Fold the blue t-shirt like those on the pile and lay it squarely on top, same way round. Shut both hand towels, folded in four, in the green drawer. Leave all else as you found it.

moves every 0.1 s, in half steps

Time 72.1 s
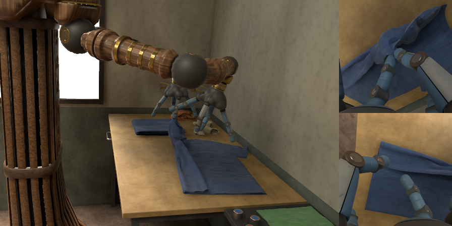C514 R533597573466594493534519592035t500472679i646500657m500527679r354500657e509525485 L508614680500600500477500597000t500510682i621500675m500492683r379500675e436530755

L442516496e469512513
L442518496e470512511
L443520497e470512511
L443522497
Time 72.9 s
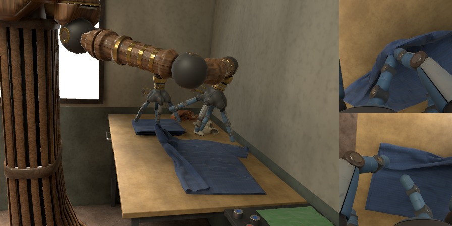C514 R533597573466594493534519592035t500472679i646500657m500527679r354500657e510526485 L485624679500600500477500597000t500510682i621500675m500492683r379500675e421536760

L456530496
L458530497
L459532496
L462534495
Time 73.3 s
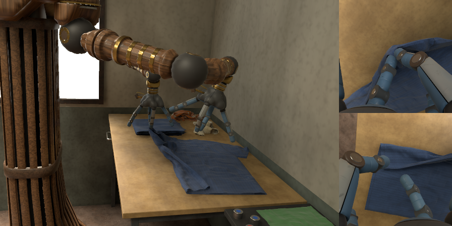C514 R533597573466594493534520592035t500472679i646500657m500527679r354500657e510526485 L476631678500600500477500597000t500510682i621500675m500492683r379500675e415540760

L463536496
L466536496
L466536496
L469536495
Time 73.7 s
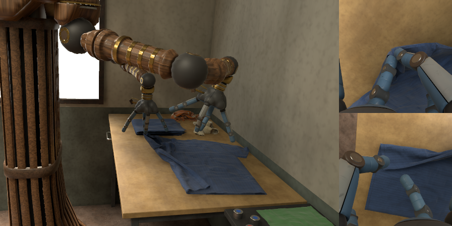C514 R533597573466594493534520592035t500472679i646500657m500527679r354500657e510526485 L469639678500600500477500597000t500510682i621500675m500492683r379500675e410545760

L471536497
L472536498
L475536497
L476534496
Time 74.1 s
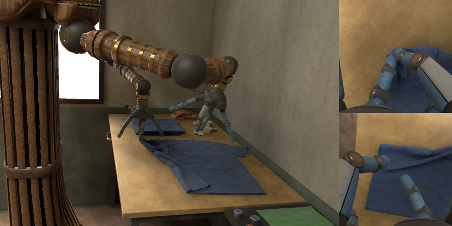C514 R533597573466594493534520592035t500472679i646500657m500527679r354500657e510526485 L464646677500600500477500597000t500510682i621500675m500492683r379500675e406549759

L479530495
L487518498
hold
hold
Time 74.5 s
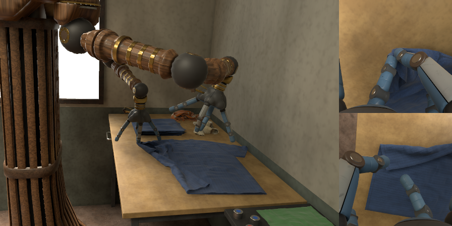C514 R533597573466594493534520592035t500472679i646500657m500527679r354500657e510526485 L460652677500600500477500597000t500510682i621500675m500492683r379500675e404551759

hold
hold
hold
L500500497
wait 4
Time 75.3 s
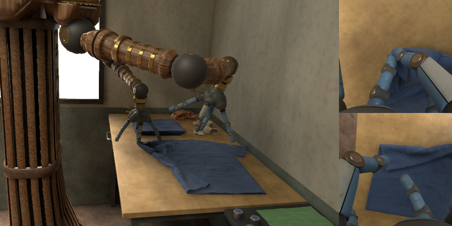C514 R533597573466594493534520592035t500472679i646500657m500527679r354500657e510526485 L461652677500600500477500597000t500510682i621500675m500492683r379500675e404551759

R500510500500504497500
R504524501500510493500
R508534499500512493500
R510540497500514490500
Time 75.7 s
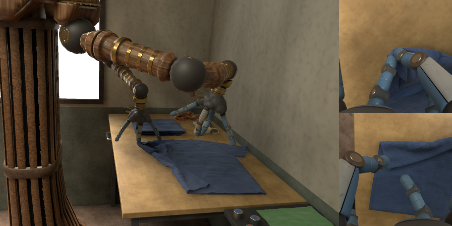C514 R535603573470595495542518589035t500472679i646500657m500527679r354500657e509528484 L460652677500600500477500597000t500510682i621500675m500492683r379500675e404551759

R508546499499518487500
R510552500499520487500e490524493
R510560500499522487500e491526496
R510566500500522486500e487532494
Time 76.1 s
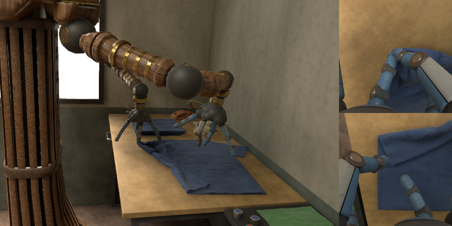C514 R538615574479598498557515581035t500472679i646500657m500527679r354500657e506533483 L460652677500600500477500597000t500510682i621500675m500492683r379500675e404551759

R507570500499524484500e486538495
R506572499499524484500e485540497
R506574499500524483500e483540496
R504576498500524483500
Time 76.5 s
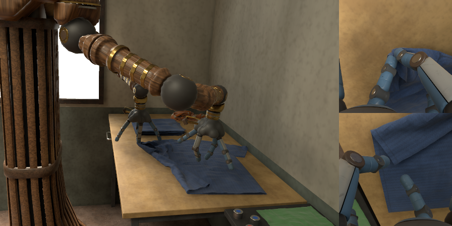C514 R540632574490599500572508569035t500472679i646500657m500527679r354500657e503542481 L461652677500600500477500597000t500510682i621500675m500492683r379500675e404551759

R503574500500524483500
R500570500499524484500
R498568499499518487500
R498564499501510491500e489534509
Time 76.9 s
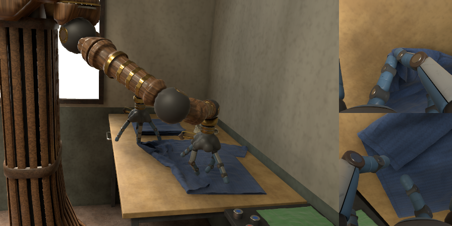C514 R541648574499600500582501557035t500472679i646500657m500527679r354500657e499552482 L460652677500600500477500597000t500510682i621500675m500492683r379500675e404551759

R498558499501504496500e495524511
R498552499
R497544500
R497534498
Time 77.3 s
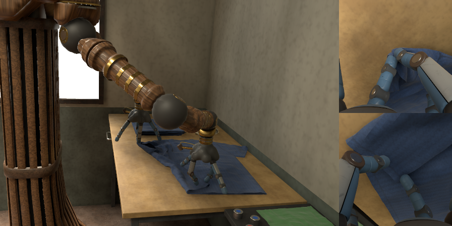C514 R541659574500600500583500556035t500472679i646500657m500527679r354500657e497557484 L461652677500600500477500597000t500510682i621500675m500492683r379500675e404551759

R497518498
R498504499
hold
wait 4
R500500497
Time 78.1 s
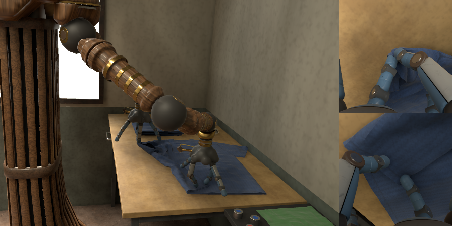C514 R541661574500600500583500556035t500472679i646500657m500527679r354500657e497559484 L461652677500600500477500597000t500510682i621500675m500492683r379500675e404551759

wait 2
R498498499
hold
Rt500502500m500498500
Rt500505500m500496500
hold
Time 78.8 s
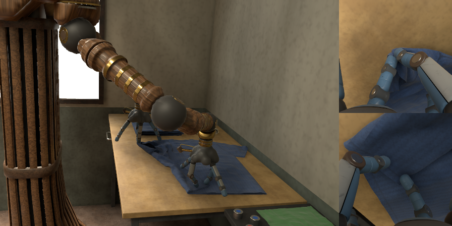C514 R541661573500600500583500556032t500474679i646500657m500526679r354500657e497559484 L461652677500600500477500597000t500510682i621500675m500492683r379500675e404551759

Rt500505500m500495500
Rt500505500m500495500
Rt500505500m500495500
Rt500505500m500495500
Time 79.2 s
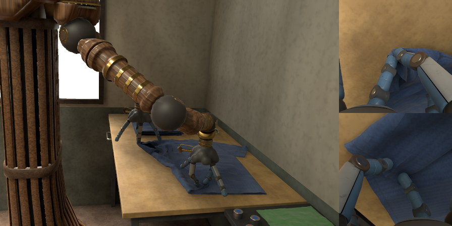C514 R541661573500600500583500556021t500480679i646500657m500520679r354500657e497559484 L461652677500600500477500597000t500510682i621500675m500492683r379500675e404551759

Rt500505500m500495500
Rt500505500m500495500
Rt500505500m500494500
Rt500505500m500494500
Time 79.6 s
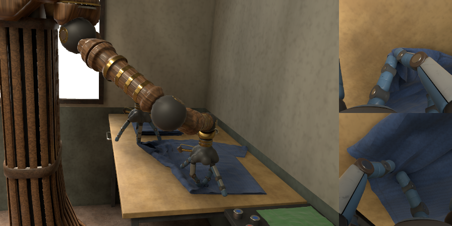C514 R541661573500600500583500556010t500486679i646500657m500516680r354500657e497559484 L461652677500600500477500597000t500510682i621500675m500492683r379500675e404551759

Rt500506499m500494499
Rt500506500m500493499
Rt500506500m500493499
Rt500506500m500492501
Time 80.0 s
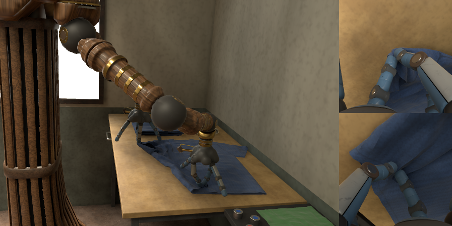C514 R541661574500600500583500556001t500491680i646500657m500511681r354500657e497559484 L460652677500600500477500597000t500510682i621500675m500492683r379500675e404551759

Rt500507500m500491500
Rt500516491i498500502m500478486r503500503
Rt500530480i495500505m500460471r507500506
Rt500541471i491500508m500447456r507500506
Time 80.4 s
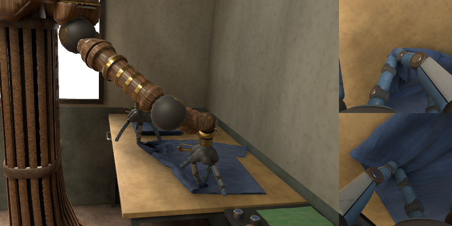C514 R541660574500600500583500556000t500491682i644500659m500509682r356500659e497559484 L460652677500600500477500597000t500510682i621500675m500492683r379500675e404551759

Rt500539472i491500507m500447458r508500506
Ri492500506r508500506
Ri492500506r508500506
Ri492500505r508500505
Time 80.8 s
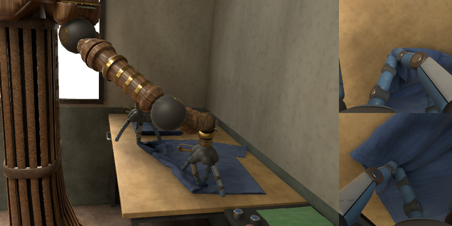C514 R541660574500600500583500556000t500491683i634500667m500507683r366500667e497559484 L460652677500600500477500597000t500510682i621500675m500492683r379500675e404551759

Ri492500505m500448457r508500505
Rt500538473i494500504r508500505
Ri493500504r508500505
Rr508500504
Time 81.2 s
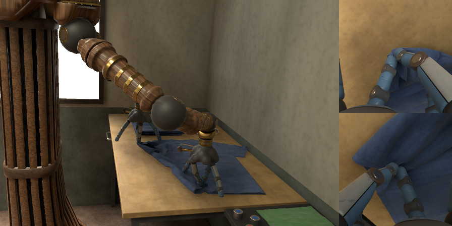C514 R541660573500600500583500556000t500494681i627500672m504508683r374500672e497559484 L460652677500600500477500597000t500510682i621500675m500492683r379500675e404551759

Ri497500501
Ri497500501r504500502
Ri497500501r504500502
Ri495500502
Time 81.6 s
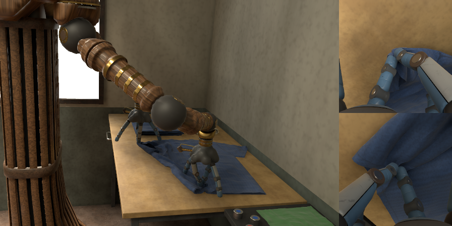C514 R541660573500600500583500556000t500494681i620500675m505508683r381500676e497559484 L460652677500600500477500597000t500510682i621500675m500492683r379500675e404551759

Ri495500502
hold
Rr501500500
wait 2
R497492498
R493480495
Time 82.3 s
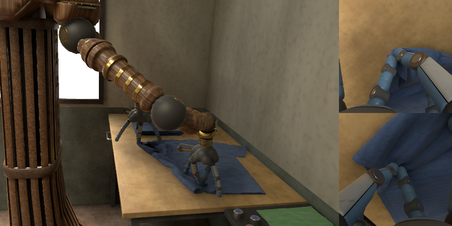C514 R541660573500600500583500556000t500494681i616500677m505508683r385500677e497558484 L460652677500600500477500597000t500510682i621500675m500492683r379500675e404551759

R492474494
R489470495t500535474
R486470492
R485470490e501482488
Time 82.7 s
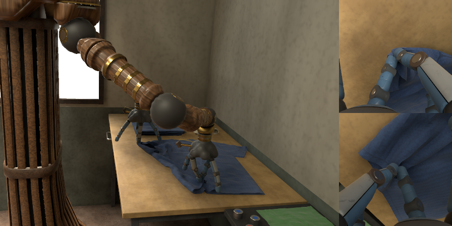C514 R539654572501600500583500556000t500495681i616500677m506508683r385500677e496556481 L461652677500600500477500597000t500510682i621500675m500492683r379500675e404551759

R484472489
R481474489
R479476488
R479478488
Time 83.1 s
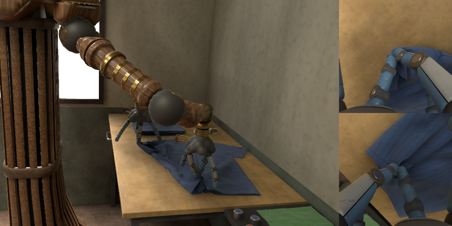C514 R535648570501600500583499556000t500495681i616500677m506508683r385500677e495553477 L460652677500600500477500597000t500510682i621500675m500492683r379500675e404551759

R479480488
R481484489
R487490491
hold
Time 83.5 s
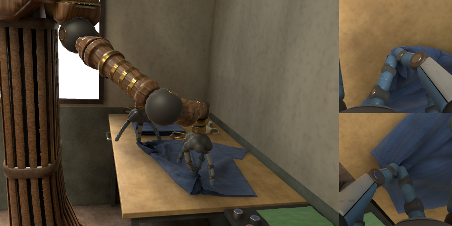C514 R532645568501600500583500556000t500495681i616500677m506508683r385500677e493552473 L460652677500600500477500597000t500510682i621500675m500492683r379500675e404551759

hold
hold
hold
hold
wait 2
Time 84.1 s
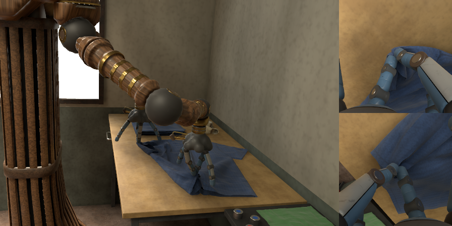C514 R532645568500600500583500556000t500495681i616500677m506508683r385500677e493552473 L461652677500600500477500597000t500510682i621500675m500492683r379500675e404551759

hold
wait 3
R506506499
R513514499
R516520499
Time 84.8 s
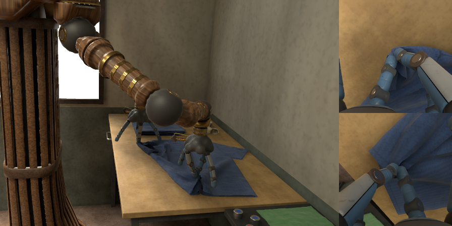C514 R534647568500600500583500556000t500495681i616500677m506508683r385500677e493552474 L460652677500600500477500597000t500510682i621500675m500492683r379500675e404551759

R516522499
R514524500
R514526500e507508515
R514526500e507508515
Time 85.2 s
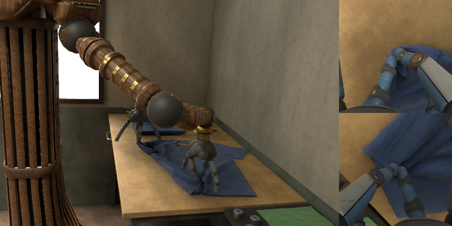C514 R537652568500600500583500556000t500495681i616500677m506508683r385500677e494554477 L461652677500600500477500597000t500510682i621500675m500492683r379500675e404551759

R512524501e505510513
R507524500e504512512
R506520502
R502512501
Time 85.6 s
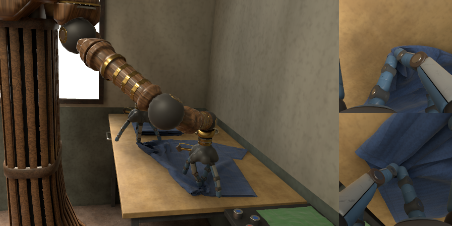C514 R540658568500600500583500556000t500495681i616500677m506508683r385500677e495556479 L461652677500600500477500597000t500510682i621500675m500492683r379500675e404551759

hold
R498498499
hold
Rm495448457
Rt500520486i508500496m495464475r492500496
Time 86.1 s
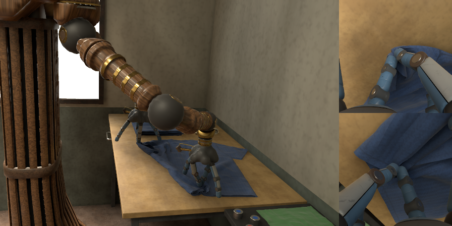C514 R540658568500600500583500556000t500495681i616500677m506508683r384500677e494557479 L460652677500600500477500597000t500510682i621500675m500492683r379500675e404551759

R498498499t500500493i520500489m496492491r480500489
R498496499t500484499i522500486m496514496r479500488
Rt500480500i520500487m494523499r484500489
R498496499t500479500i514500489m492521497r485500489
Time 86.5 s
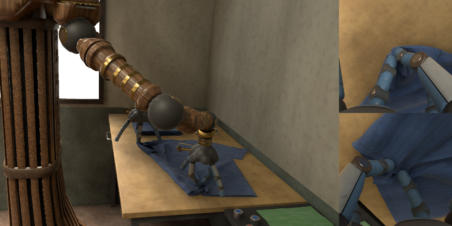C514 R540658568500600500583500556022t500479679i640500662m501521679r363500665e494557479 L461652677500600500477500597000t500510682i621500675m500492683r379500675e404551759

Rt500491500m497511500
R497496500t500499500i503500497m499501500
R497496500
R498496499t500502500i503500497
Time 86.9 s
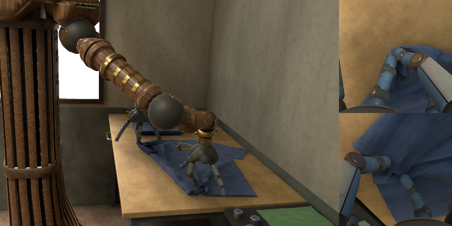C514 R540657568500600500583500556033t500474679i642500661m499526679r354500658e495556479 L460652677500600500477500597000t500510682i621500675m500492683r379500675e404551759

R498494499m501498500
R497488500
R496480502i503500497
R496476502500498500500i503500497
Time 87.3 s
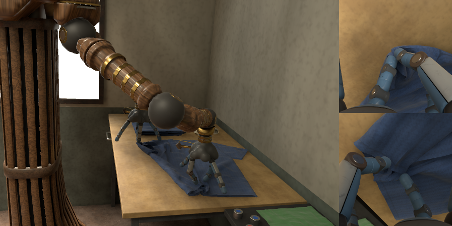C514 R539654569500600500582500557030t500475679i640500663m500525679r354500658e495555478 L461652677500600500477500597000t500510682i621500675m500492683r379500675e404551759

R497472500i503500497
R497470500500498500500i506500494
R496468502500498500500
R495470504500498500500e510482500
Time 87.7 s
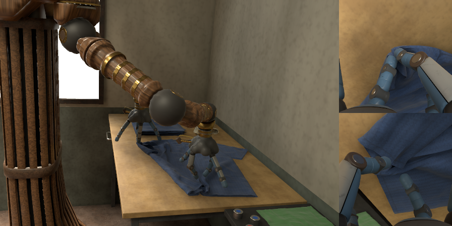C514 R539648569500600500582500558030t500475679i640500663m500525679r354500658e495553477 L460652677500600500477500597000t500510682i621500675m500492683r379500675e404551759

R495470504500498500500e510480500
R496470502500498500500
R496470502500498500500
R493474503
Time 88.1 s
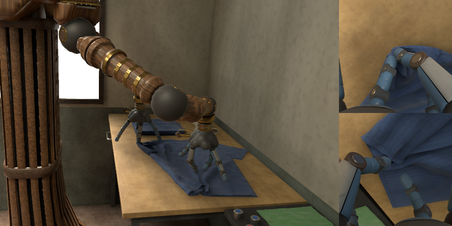C514 R538641570501600500581499559030t500475679i640500663m500525679r354500658e497549476 L461652677500600500477500597000t500510682i621500675m500492683r379500675e404551759

R494478501500498500500
hold
R498494499
hold
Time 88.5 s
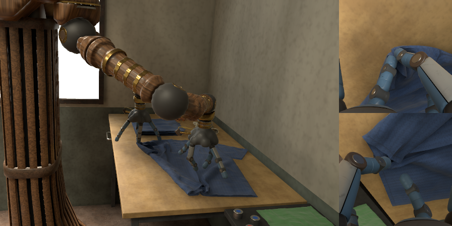C514 R538639570501600500580500560030t500475679i640500663m500525679r354500658e497548476 L460652677500600500477500597000t500510682i621500675m500492683r379500675e404551759

hold
R500512503500496500500
R504524508500492500500
R506530509500490500500
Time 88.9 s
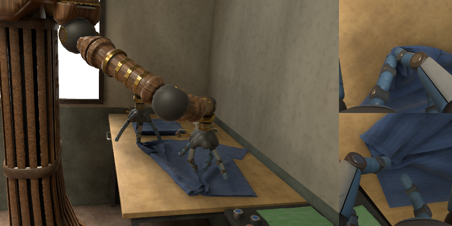C514 R539643571500600500578500563030t500475679i640500663m500525679r354500658e497549477 L460652677500600500477500597000t500510682i621500675m500492683r379500675e404551759

R503532510500488500500
R503532510502490501500
R503526507500492500500e509506519
R500514503500494500500
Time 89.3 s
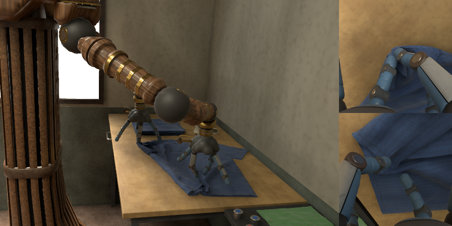C514 R540649573500600500573500568030t500475679i640500663m500525679r354500658e499551481 L461652677500600500477500597000t500510682i621500675m500492683r379500675e404551759

hold
hold
R498498499
R498500499
R495506497500504500500
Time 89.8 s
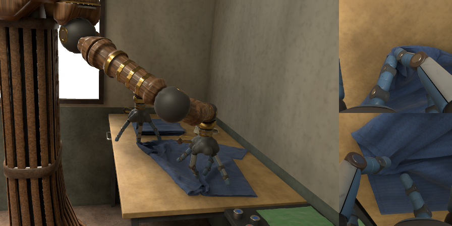C514 R540650573500600500573500569030t500475679i640500663m500525679r354500658e499551481 L460652677500600500477500597000t500510682i621500675m500492683r379500675e404551759

R492514494500506500500
R490520493500506500500
R490522493501508498500
R489522492501508498500
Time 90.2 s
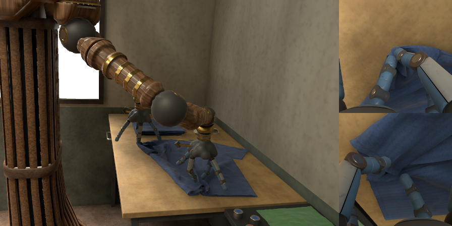C514 R538654572500600500577500564030t500475679i640500663m500525679r354500658e497554480 L461652677500600500477500597000t500510682i621500675m500492683r379500675e404551759

R489520492500508500500
R491518491498508499500
R492516494498506499500
R492510497500504500500
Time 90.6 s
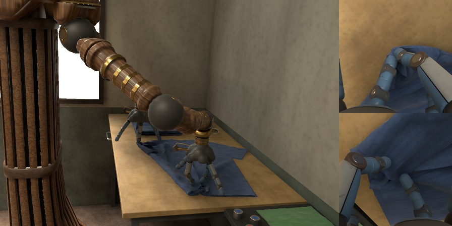C514 R536658571500600500580500560030t500475679i640500663m500525679r354500658e495557480 L460652677500600500477500597000t500510682i621500675m500492683r379500675e404551759

hold
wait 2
Rt500505500m500495500
R500500500
R500502500t500505500m500494500
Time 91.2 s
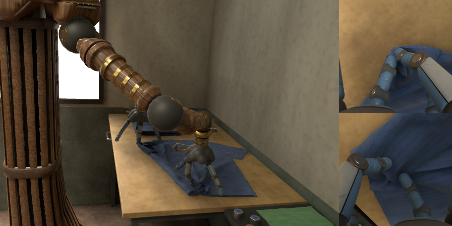C514 R536659571500600500580500560026t500477679i640500663m500523679r354500658e494558480 L460652677500600500477500597000t500510682i621500675m500492683r379500675e404551759

R498502499t500505500m500494500
Rt500505500m500494500
Rt500505500m500494499
Rt500505500m500493499
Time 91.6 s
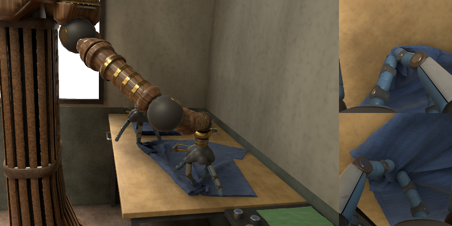C514 R536659571500600500580500560012t500484679i640500663m500515679r354500658e494558480 L460652677500600500477500597000t500510682i621500675m500492683r379500675e404551759

Rt500505500m500494500
Rt500505500m500495500
Rt500505500m500494500
Rt500506499m500492501
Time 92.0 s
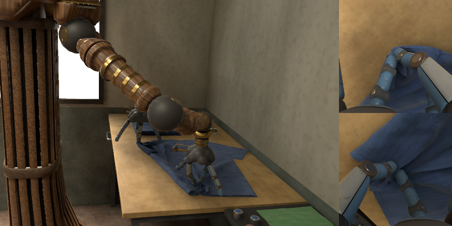C514 R536659571500600500580500560002t500489680i640500663m500511680r354500658e494558480 L460652677500600500477500597000t500510682i621500675m500492683r379500675e404551759

Rt500507499m500492500
Rt500508500m500491498
Rt500510496m500485493r501500500
Rt500521486i503500498m500464479r505500504
